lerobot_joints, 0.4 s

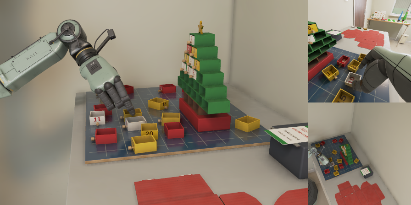R joints -5 -9 130 -39 -92 91, 501 -97 78, 50 1 -86, 3 -100 1, 28, tips 19 23 148, 20 89 150, 8 52 89, -13 48 80. Torso joints 636. Base. Camera 380 -938 363, 22 93 -31, 97 -23 -1
{"j1.pos": -4.6, "j2.pos": -8.9, "j3.pos": 129.9, "j4.pos": -38.8, "j5.pos": -92.0, "j6.pos": 91.3, "grip.pos": 25, "thumb_x.pos": 19.4, "thumb_y.pos": 23.2, "thumb_z.pos": 148.4, "index_x.pos": 19.6, "index_y.pos": 89.3, "index_z.pos": 150.0, "middle_x.pos": 7.5, "middle_y.pos": 52.1, "middle_z.pos": 89.2, "ring_x.pos": -13.4, "ring_y.pos": 48.4, "ring_z.pos": 79.8, "t1.pos": 635.7, "forward.pos": 0.0, "left.pos": 0.0, "turn_left.pos": 0.0}

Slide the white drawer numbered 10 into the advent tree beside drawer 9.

{"j1.pos": -4.7, "j2.pos": -9.6, "j3.pos": 129.2, "j4.pos": -38.5, "j5.pos": -91.2, "j6.pos": 92.3, "grip.pos": 25, "thumb_x.pos": 19.6, "thumb_y.pos": 23.6, "thumb_z.pos": 148.4, "index_x.pos": 19.4, "index_y.pos": 89.1, "index_z.pos": 150.0, "middle_x.pos": 7.4, "middle_y.pos": 52.2, "middle_z.pos": 89.4, "ring_x.pos": -13.4, "ring_y.pos": 48.4, "ring_z.pos": 79.9, "t1.pos": 635.7, "forward.pos": 0.0, "left.pos": 0.0, "turn_left.pos": 0.0}
